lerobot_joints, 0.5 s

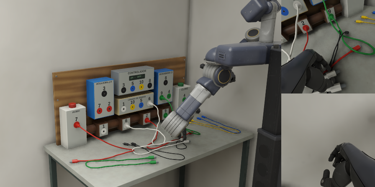R joints -4 111 -128 88 81 -115 161, 496 -147 298, 33 -44 -84, 14 -85 50, 13, tips 17 27 106, 17 67 107, 6 43 74, -10 40 66, -21 39 59. L joints 91 44 -127 105 7 -42 73, 423 187 18, 9 -32 -94, -97 -25 -1, 11, tips 15 -28 124, 16 -64 125, 6 -44 74, -10 -40 66, -21 -39 59. Torso joints 644. Base. Camera -1180 1073 769, 90 -35 -26, -36 -93 1
{"right_j1.pos": -4.3, "right_j2.pos": 111.4, "right_j3.pos": -127.7, "right_j4.pos": 87.7, "right_j5.pos": 80.8, "right_j6.pos": -115.3, "right_j7.pos": 161.3, "right_grip.pos": 13, "right_thumb_x.pos": 17.3, "right_thumb_y.pos": 27.5, "right_thumb_z.pos": 106.5, "right_index_x.pos": 17.3, "right_index_y.pos": 66.8, "right_index_z.pos": 107.4, "right_middle_x.pos": 5.9, "right_middle_y.pos": 43.4, "right_middle_z.pos": 74.4, "right_ring_x.pos": -9.9, "right_ring_y.pos": 40.3, "right_ring_z.pos": 66.5, "right_little_x.pos": -21.4, "right_little_y.pos": 39.2, "right_little_z.pos": 59.3, "left_j1.pos": 91.0, "left_j2.pos": 44.0, "left_j3.pos": -127.4, "left_j4.pos": 105.1, "left_j5.pos": 6.8, "left_j6.pos": -42.4, "left_j7.pos": 72.6, "left_grip.pos": 12, "left_thumb_x.pos": 14.8, "left_thumb_y.pos": -27.8, "left_thumb_z.pos": 124.2, "left_index_x.pos": 15.8, "left_index_y.pos": -64.1, "left_index_z.pos": 124.6, "left_middle_x.pos": 5.8, "left_middle_y.pos": -43.7, "left_middle_z.pos": 74.4, "left_ring_x.pos": -9.9, "left_ring_y.pos": -40.5, "left_ring_z.pos": 66.0, "left_little_x.pos": -21.0, "left_little_y.pos": -38.7, "left_little_z.pos": 59.3, "t1.pos": 644.3, "forward.pos": 0.0, "left.pos": 0.0, "turn_left.pos": 0.0}

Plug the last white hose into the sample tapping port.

{"right_j1.pos": -4.3, "right_j2.pos": 111.4, "right_j3.pos": -127.8, "right_j4.pos": 87.3, "right_j5.pos": 80.7, "right_j6.pos": -115.2, "right_j7.pos": 160.9, "right_grip.pos": 14, "right_thumb_x.pos": 17.3, "right_thumb_y.pos": 27.4, "right_thumb_z.pos": 106.5, "right_index_x.pos": 17.3, "right_index_y.pos": 66.6, "right_index_z.pos": 107.3, "right_middle_x.pos": 5.9, "right_middle_y.pos": 43.6, "right_middle_z.pos": 75.3, "right_ring_x.pos": -10.0, "right_ring_y.pos": 40.2, "right_ring_z.pos": 65.8, "right_little_x.pos": -21.1, "right_little_y.pos": 39.2, "right_little_z.pos": 59.4, "left_j1.pos": 90.3, "left_j2.pos": 43.9, "left_j3.pos": -127.2, "left_j4.pos": 104.1, "left_j5.pos": 7.7, "left_j6.pos": -42.4, "left_j7.pos": 72.3, "left_grip.pos": 57, "left_thumb_x.pos": 14.7, "left_thumb_y.pos": 4.9, "left_thumb_z.pos": 124.8, "left_index_x.pos": 14.7, "left_index_y.pos": -99.5, "left_index_z.pos": 125.4, "left_middle_x.pos": 5.7, "left_middle_y.pos": -43.7, "left_middle_z.pos": 74.4, "left_ring_x.pos": -10.0, "left_ring_y.pos": -40.7, "left_ring_z.pos": 66.0, "left_little_x.pos": -20.7, "left_little_y.pos": -38.6, "left_little_z.pos": 59.2, "t1.pos": 643.7, "forward.pos": 0.0, "left.pos": -0.1, "turn_left.pos": 0.0}
